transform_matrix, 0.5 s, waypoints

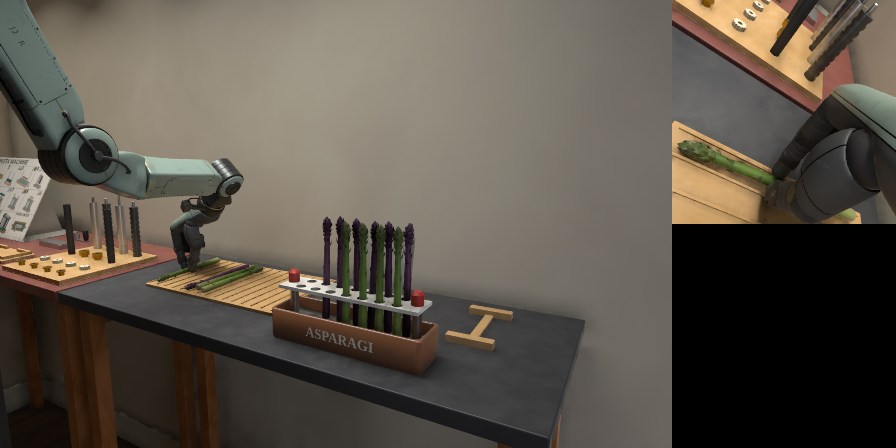R 568 -185 28, 2 3 -100, 67 75 4, 0, tips 19 44 149, 22 69 151, 8 52 84, -13 48 74. Base. Camera -639 -500 354, 98 -5 -18, -5 -100 0
matrix: -0.746 0.665 0.019 0.568 0.665 0.746 0.031 -0.185 0.007 0.036 -0.999 0.028; gripper: 0.000; thumb: 0.019 0.044 0.149; index: 0.022 0.069 0.151; middle: 0.008 0.052 0.084; ring: -0.013 0.048 0.074
base: 0.000 0.000 0.000

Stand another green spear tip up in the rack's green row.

matrix: -0.746 0.665 0.018 0.561 0.665 0.746 0.031 -0.196 0.007 0.035 -0.999 0.030; thumb: 0.020 0.051 0.147; index: 0.023 0.060 0.148; middle: 0.008 0.053 0.079; ring: -0.013 0.050 0.070
